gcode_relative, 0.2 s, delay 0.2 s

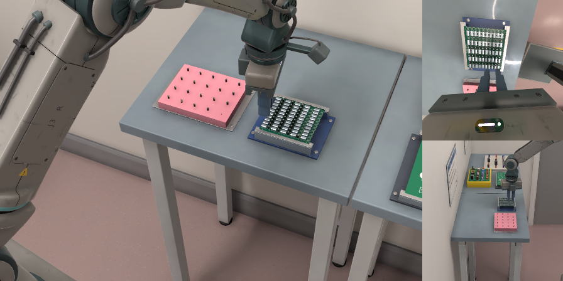R 609 -104 867, -1 -1 -100, -95 -31 1, 13. Camera -48 -481 1651, 52 40 -76, 56 -83 -5

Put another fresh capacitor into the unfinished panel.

G91 G1 X-0.2 Y17.2 Z-0.1 A-0.3 B-0.4 C-20.2 S12.6
